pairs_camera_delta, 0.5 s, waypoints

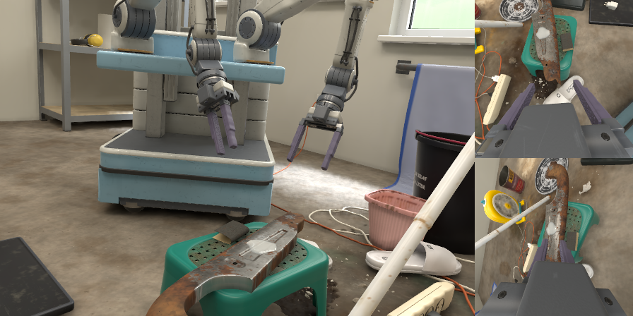R -23 -26 816, 21 91 -37, -74 39 54, 24. L 172 6 947, -40 88 -27, -82 -21 52, 80. Camera 512, 9 -97 -24

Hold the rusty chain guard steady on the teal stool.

R: position x=-10 y=+108 z=+27 | L: position x=-10 y=+108 z=+27
